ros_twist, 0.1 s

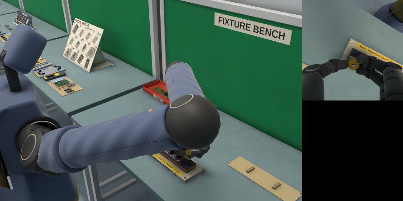R 575 -315 93, 1 1 -100, -51 86 0, 18, tips 0 -21 158, 15 19 159, -15 19 160. Base. Camera -37 -1177 927, 41 77 -49, 87 -50 -5

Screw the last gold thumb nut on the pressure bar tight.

twist: {linear: {x: -0.003, y: 0.003, z: -0.004}, angular: {x: -0.03, y: 0.01, z: -1.81}}
gripper: {position: 0.002}
thumb: {thumb_x: 0.000, thumb_y: 0.000, thumb_z: 0.000}
index: {index_x: 0.000, index_y: 0.000, index_z: 0.000}
middle: {middle_x: 0.000, middle_y: 0.000, middle_z: 0.000}
cmd_vel: {linear: {x: 0.000, y: 0.000}, angular: {z: 0.00}}
